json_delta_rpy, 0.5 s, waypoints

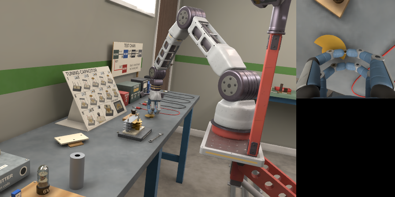R 692 -357 12, 1 0 -100, 55 -84 1, 4, tips 18 -10 132, 18 10 132, -18 7 130, -18 -7 130. Base. Camera 281 1070 442, 29 -93 -22, -94 -32 9

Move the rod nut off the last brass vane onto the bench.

{"arm": {"position": {"x": -1.7, "y": 10.3, "z": 17.9}, "rotation": {"roll": 0.0, "pitch": 0.0, "yaw": 5.5}, "grip": 0.00, "thumb": {"thumb_x": 0.0, "thumb_y": 2.7, "thumb_z": -1.7}, "index": {"index_x": 0.0, "index_y": -5.2, "index_z": -2.5}, "middle": {"middle_x": 0.0, "middle_y": -1.3, "middle_z": -0.9}, "ring": {"ring_x": 0.0, "ring_y": 1.9, "ring_z": -0.8}}, "base": {"forward": 0.0, "left": -0.4, "turn_left": 0.0}}
